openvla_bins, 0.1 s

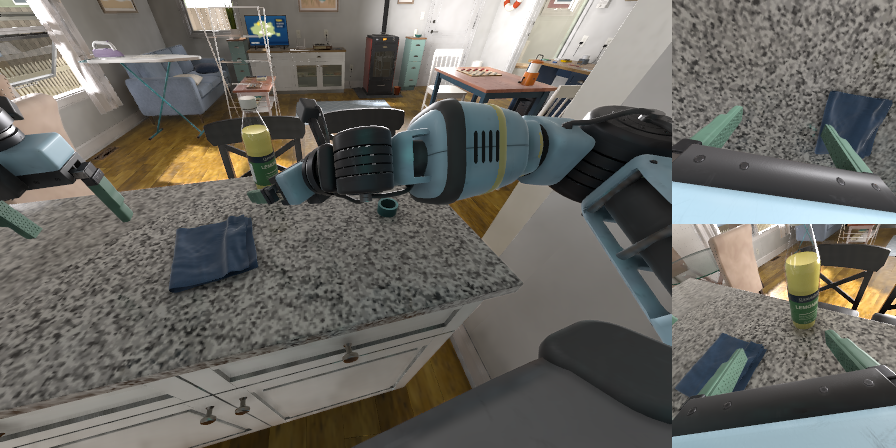R -105 -82 425, -66 -4 75, 63 -56 53, 110. L -391 -5 338, -2 67 74, 95 -21 21, 110. Camera 1253, 0 -73 -69

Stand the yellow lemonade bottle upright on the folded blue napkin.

123 118 134 133 133 141 254 119 131 123 130 127 128 255
